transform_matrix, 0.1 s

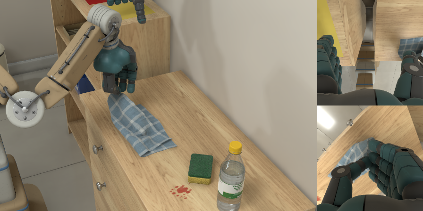R 504 -314 136, 15 17 -97, 64 73 23, 0, tips 0 -9 180, 43 7 183, 14 7 183, -14 7 183, -43 7 183. L 656 -67 288, 0 0 -100, 1 -100 0, 156, tips 0 97 180, 43 -93 183, 14 -93 183, -14 -93 183, -43 -93 183. Camera 92 -1513 940, 35 74 -57, 91 -42 0
right matrix: -0.753 0.640 0.150 0.504 0.658 0.734 0.169 -0.314 -0.002 0.226 -0.974 0.136; gripper: 0.000; thumb: 0.000 -0.009 0.180; index: 0.043 0.007 0.183; middle: 0.014 0.007 0.183; ring: -0.014 0.007 0.183; little: -0.043 0.007 0.183
left matrix: 1.000 0.005 0.002 0.656 0.005 -1.000 0.000 -0.067 0.002 0.000 -1.000 0.288; gripper: 0.156; thumb: 0.000 0.097 0.180; index: 0.043 -0.093 0.183; middle: 0.014 -0.093 0.183; ring: -0.014 -0.093 0.183; little: -0.043 -0.093 0.183

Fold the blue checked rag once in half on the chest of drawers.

right matrix: -0.754 0.640 0.150 0.499 0.657 0.734 0.170 -0.312 -0.001 0.227 -0.974 0.132; thumb: 0.000 0.016 0.166; index: 0.043 -0.005 0.178; middle: 0.014 -0.005 0.178; ring: -0.014 -0.005 0.178; little: -0.043 -0.005 0.178
left matrix: 1.000 0.006 0.002 0.656 0.006 -1.000 0.000 -0.067 0.002 0.000 -1.000 0.288
